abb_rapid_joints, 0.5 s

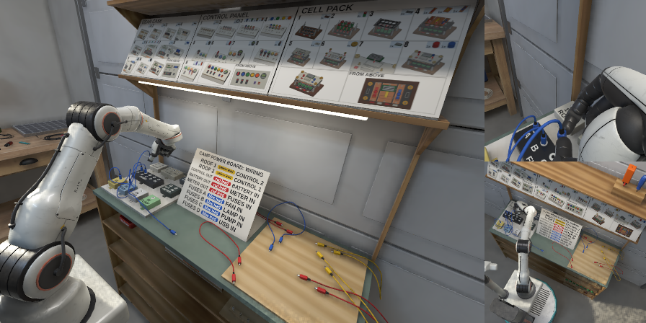R joints -21 36 80 -106 -49 149, 671 444 164, -26 48 -84, 80 59 9, 0, tips 25 51 154, 27 79 157, 10 64 89, -14 61 79, -31 60 72. Torso joints 489. Base. Camera 11 -547 662, 78 48 -40, 55 -83 6
MoveAbsJ [-21.4,35.5,80.0,-106.4,-49.3,148.6], vmax, fine, tool0;
g_MoveTo 0.0;
Set_thumb [24.6,51.4,154.4];
Set_index [26.6,78.8,156.9];
Set_middle [9.5,64.2,89.1];
Set_ring [-14.1,61.0,79.1];
Set_little [-31.2,59.6,71.7];
Set_torso [488.5];
Set_base [0.0,0.0,0.0];

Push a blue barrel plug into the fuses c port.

MoveAbsJ [-21.6,46.0,74.6,-105.2,-45.3,149.7], vmax, fine, tool0;
Set_thumb [27.6,67.3,146.5];
Set_index [29.0,63.9,148.8];
Set_middle [9.5,64.1,89.2];
Set_ring [-14.7,60.7,79.3];
Set_little [-30.6,59.6,71.6];
Set_base [-0.1,-0.2,0.0];
